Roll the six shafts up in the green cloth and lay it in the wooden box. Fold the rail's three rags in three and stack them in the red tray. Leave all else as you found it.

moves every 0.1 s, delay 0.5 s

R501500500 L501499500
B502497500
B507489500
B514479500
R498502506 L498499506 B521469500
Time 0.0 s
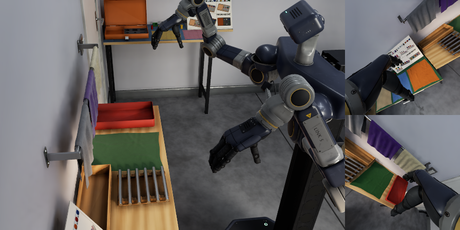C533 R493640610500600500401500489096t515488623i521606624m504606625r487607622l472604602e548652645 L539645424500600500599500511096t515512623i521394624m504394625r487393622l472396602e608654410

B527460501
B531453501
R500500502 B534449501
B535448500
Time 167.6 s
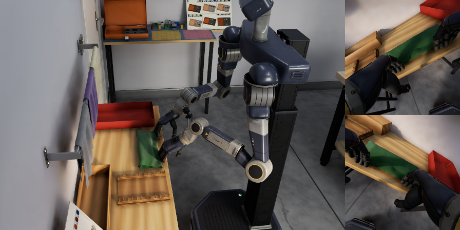C533 R492757604501598479401498489050t515514625i521579625m504579625r487580622l472582609e566728677 L497757567496598521599501512050t515486624i521421626m504420625r487420622l472418609e585728512

R491501499500500504500 L491501500500500504500
R495502500 L495502499
R499504500 L499504499
R501506500 L501506500
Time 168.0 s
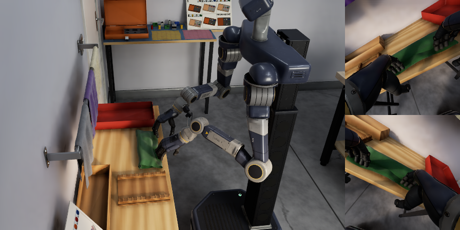C533 R488755603493597478401491489050t515514625i521579625m504579625r487580622l472582609e566728676 L493755567489597520599509511050t515486624i521421626m504420625r487420622l472418609e585728512

R502507501 L502507500
R504507501 L504507500
R507506500 L507506501
R509503501 L509504501
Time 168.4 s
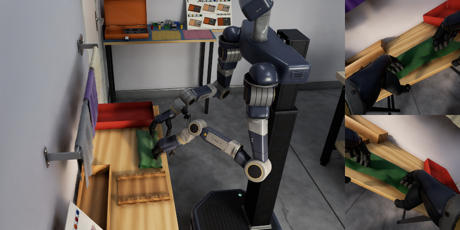C533 R484756603489597478402486489050t515514625i521579625m504579625r487580622l472582609e566728676 L489756566484597519598514511050t515486624i521421626m504420625r487420622l472418609e585728513

R510501501 L511501501
R511501501500500499500 L511500501500500499500
R511500501500500498500 L510500501m500501501r501501500
R511500501500500498500m500499501r501500500 L511500501500500498500
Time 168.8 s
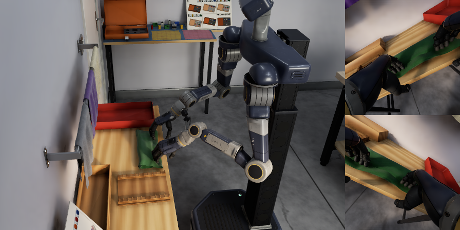C533 R485759603489597478402486489050t515514625i521579625m504579625r487580622l472582609e566727678 L490759566484597519598514511050t515486624i521421626m504420625r487420622l472418609e585728510

R511500501500500498500 L511500501500500497500
R511500501500500497500e495495509 L511500501500500497500m499503500
R511500501500500497500e493495509 L511500501500500497500
R511501501500500497500m500497500e496497506 L511500501501500497500m499504500e497496491
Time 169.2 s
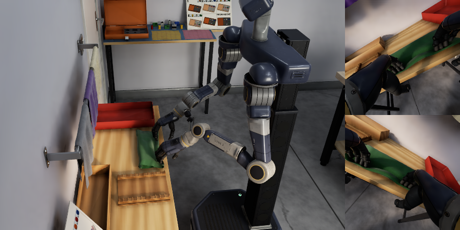C533 R489760603489597478402486489051t515514625i521580625m504580625r487580622l472582609e567726681 L494760567484597519598513512051t515486624i521421626m504420625r487420622l472418609e586726508

R510500501501500496500r499500500e499498503 L511500501501500496500e494494490
R510497501501500495500e499499500 L510497501500500496500
R509494500500500495500m500497499 L508494501500500495500
R504490500500500496500m500499499 L503489501501500496500m501499500
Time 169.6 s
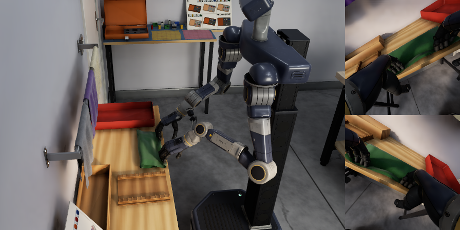C533 R494759604492597478401489489051t515514625i521579625m504581626r488580622l472582609e566724685 L499759567487597519599511512051t515486624i521421626m504419626r488420622l472418609e587725505

R499487500500499497500m500501500 L499487501501500497500
R497488499500500497500 L497488500500501497500
R497490499 L498491499
L499495500
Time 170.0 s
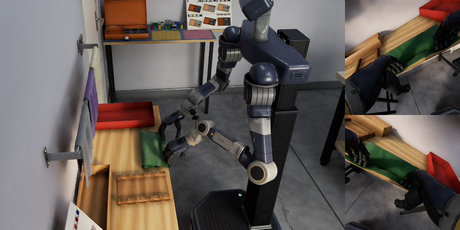C533 R498758604497598479401495489050t515514625i521579625m504579626r487580622l472582609e565723686 L503758568492598520599505512049t515486624i521421626m503422626r488420622l472418609e585724503

R500498500 L500498500
L501499500
hold
R501499500500499500500t500496500i500504500m500505500r500504500l500504500 L500499500t500504501i500496500m500496500r500496500l500496500
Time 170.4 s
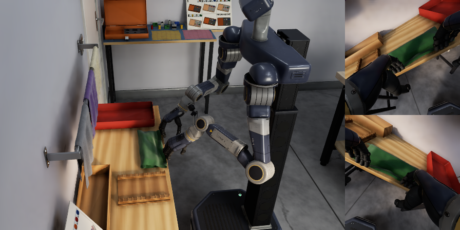C533 R497754604502598479401500489050t515514625i521579625m504579625r487580622l472582609e564725682 L502753568498598521599500511050t515486624i521421626m504421626r488420622l472418609e584726506

R499496499501498500500t500488500i500512500m500513500r500513500l500512498 L498497500500501500500t500512501i500488500m500487500r500488500l500489499
R496493498502498500500t500480500i500520500m500520500r501516500l500517495 L495494500499502500500t500520500i500480500m500481500r500484500l500484496
R492490497502496500500t500482499m500519499r501516500l500515495 L490490500498504500500t500517499i500481499m500481499r500484500l500486495
R489488496502494501500t500488499m500511500r500510500 L487488499497506500500t500512499m500488499r500490500l500491496
R487490496503493501500i500504499r500507500 L486489499497507500500r500492500
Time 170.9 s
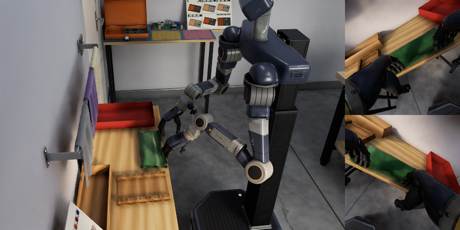C533 R497753604502598479401500489051t515514625i521580625m504579625r487580622l472582609e564725681 L502753568498598521599500511050t515486624i521421626m504421626r488420622l472418609e584726507

R486493496503493500500m500501500 L485492499497507500500l500498499
R485496495503493501500 L483496500497507500500
R483498495503493502500 L480499500497507501500
R479500495502493502500 L477500500497507502500
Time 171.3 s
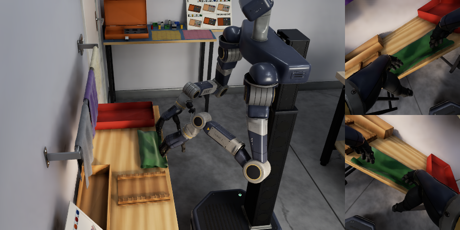C533 R494749603503598482401500484092t515494624i521600626m504601625r488599622l472601604e562728676 L499749567499598519600500506092t515506624i521399625m504400625r488402622l472400605e580728512

R476501494502492502500 L476500500497508502500
R475500494503491503500 L475500501497509502500
R476500495503491503500 L475500501497508502500
R478500495502493502500 L478500502498507502500
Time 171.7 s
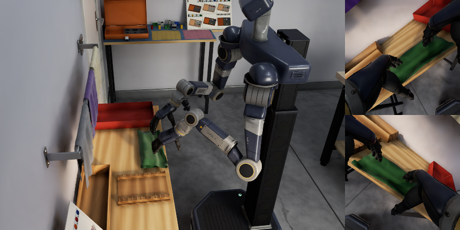C533 R488747601504599487404500473096t515490624i521603625m504603625r488604622l472601604e554728672 L491747567501599514600499495096t515509624i521397625m504397625r488396622l472398603e572728513

R481500496501494502500 L481500502498507502500
R486499497501495502500 L486500501498505502500
R492499498501497502500 L492500500499503501500
R497500499 L497499500500501501500
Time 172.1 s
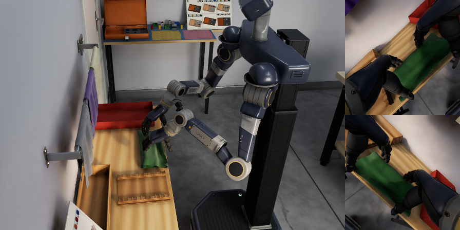C533 R477747599502600492408499461096t515490624i521603625m504603625r488604622l472601604e541723674 L480747567501600509598501483096t515509624i521397625m504397625r488396622l472397603e560723508

R500500500
hold
L501500500
hold
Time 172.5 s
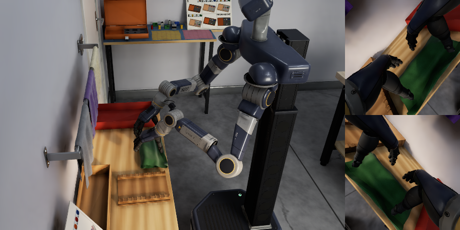C533 R469748597501600494412498453096t515490624i521603625m504603625r488604622l472601604e534720674 L472748567500600506597502474096t515509624i521397625m504397625r488396622l472397603e553719506

hold
R501503500 L501503500
R501507500 L501507500
R500512500 L501512500
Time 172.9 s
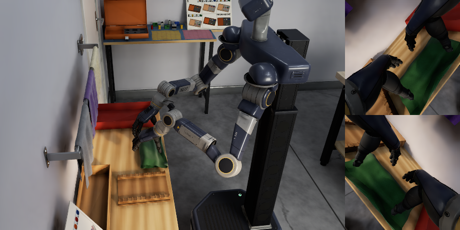C533 R468748597500600494412497453096t515490624i521603625m504603625r488604622l472601604e534720674 L472748567499600506596503474096t515509624i521397625m504397625r488396622l472397603e553719506

R499516499 L501516500
R500518499 L501518501e504503501
R500517499 L501517501
R500513500 L501513500
R500509500 L501509501
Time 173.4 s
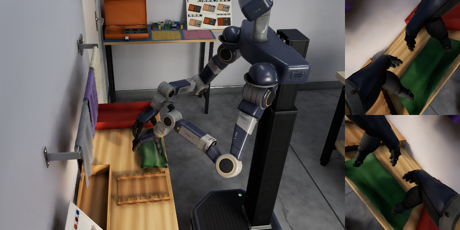C533 R468750597500600494412497453096t515490624i521603625m504603625r488604622l472601604e536721674 L472750567499600506596503474096t515509624i521397625m504397625r488396622l472397603e555720507

L501505501
R501501500
hold
Lt501500500
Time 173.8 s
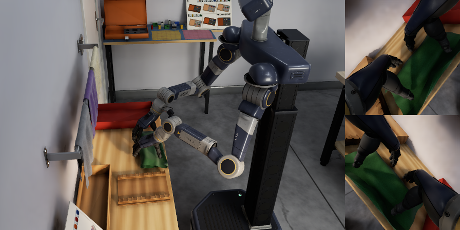C533 R468758596500600494412498453096t515490624i521603625m504603625r488604622l472601604e538723673 L472758567499600506596502474096t515509624i521397625m504397625r488396622l472397603e557722508

Rt500507501i500494501m500496500r500497500l500496502 Lt501494500i500506500m500505500r500503500l500503502
Ri500493501m500495500r500496500 Li500507500r500504500
Rt500507501i500494500m500495500l500495502 L501500500t501493501i500506500m500506500r500504500l500503502
Rt500507500i500495500m500495500r500496500l500495502 Lt500492501i500506500m500506500r500504500l500502501
Ri500495500m500495500r500496500l500495502 Lt500492500i500507500m500505500r500504500l501503502
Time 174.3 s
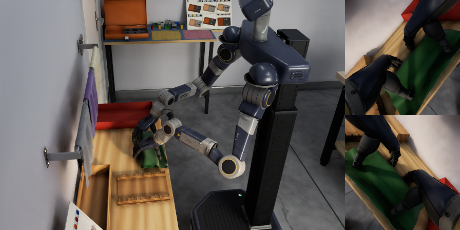C533 R467759596500600494412498453096t515490624i521603625m504603625r488604622l472601604e538723672 L471759568499600506596502474096t514510624i521397625m504397625r488396622l472397603e557722508

Rt500507500i500494500m500495500r500496500l499494501 Lt500493500i500507500m500505500r500504500l501505502
Rt500508501i500494500m500495500r500496500l499496500 Lt500493500i500507500m500505500r500504500
Rt500508501i500494500m500495500r500496500l500497500 L500500500t500492501i500507501m500505501r499504500l500501501
R500501500t500508501i500494500m500495500r500496500l500501499 Lt499497501i500503501m500505501r499504500l500507502
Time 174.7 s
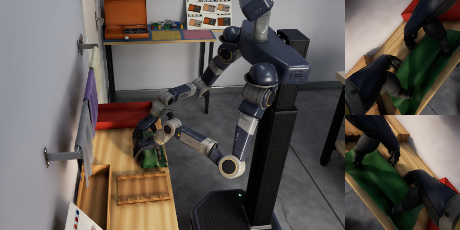C533 R468759596500600494412498453087t515495624i521595625m504597625r488599622l473592608e538723672 L472759568499600506596502474086t515505624i521404625m504404625r488401622l472402606e557722508

Ri500494500m500495500r500496500l499503498 Lm500505500r500504500l500508502
R500501500t500502500i500493500m500495500r500496500l499504498 Lt499498500i500501500m500505499r500504500l500506501
Ri500498500m500495500r500496500l499508498 Lt499499500m500505499r500505500l499500499
Rm500495500r500496500 L500501499m500505500r500505500l499497498
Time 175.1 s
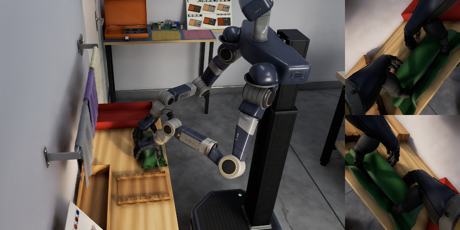C533 R468759596501600494412498453077t515499624i521590625m504591625r488594622l473583611e538723672 L472759568499600506596502474076t516500624i521408625m504411625r488406622l473406607e557722508

Rm500495500r500496500 Lm500505500r500505500l499497498
Rm500495500r500496500 Lm500505500r500505500l499497498
Rm500495500r500495500 Lm500505500r500505500l499497498
Rm500495500r499495500 L501500500m500505500r500505500l499492498
